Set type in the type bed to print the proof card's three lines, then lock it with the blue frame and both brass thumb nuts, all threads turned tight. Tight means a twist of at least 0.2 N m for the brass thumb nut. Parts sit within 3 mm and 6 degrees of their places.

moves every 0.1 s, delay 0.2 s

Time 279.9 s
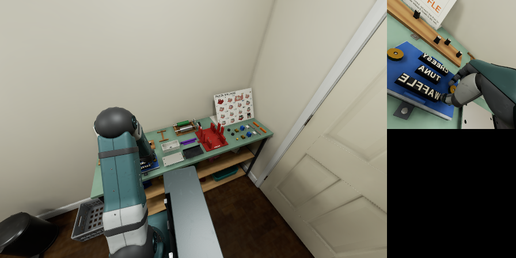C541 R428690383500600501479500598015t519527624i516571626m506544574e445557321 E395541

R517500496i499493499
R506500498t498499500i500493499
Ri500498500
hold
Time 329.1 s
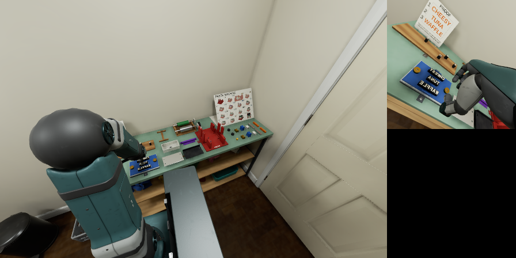C541 R423661365500600500471500596022t517521606i517572608m506544574e450537288 E395541

hold
hold
hold
hold
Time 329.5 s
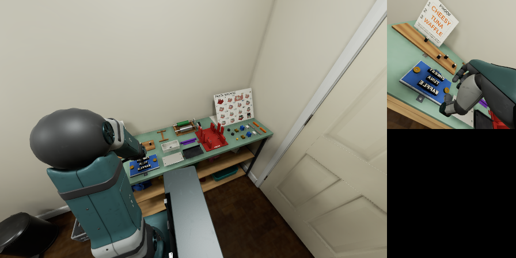C541 R423661365500600500471500596022t517521606i517572608m506544574e450537288 E395541

hold
hold
hold
hold
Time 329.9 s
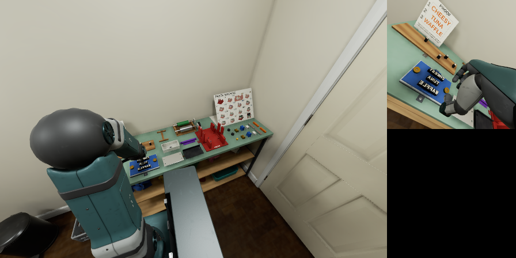C541 R423661365500600500471500596022t517521606i517572608m506544574e450537288 E395541

done
